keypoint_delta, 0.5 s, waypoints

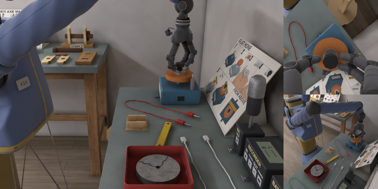R 170 391 1232, -1 100 0, 70 0 71, 49, tips 0 -40 168, 15 32 160, -15 32 160. Base. Camera 538, 0 39 92, 100 0 0

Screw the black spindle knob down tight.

R500501500567500488436499514t500504491i500504500m500504500 B500500500
